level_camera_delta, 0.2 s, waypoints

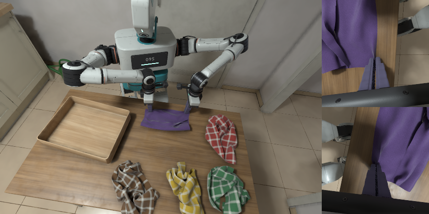R -17 786 561, 5 100 -1, 0 -1 -100, 2. L 200 786 558, -5 100 1, -2 -1 100, 4. Base. Camera 800, 5 80 59, 100 -6 0

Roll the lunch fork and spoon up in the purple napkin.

R500503500501500500498 L500504500501500500502 B500500500
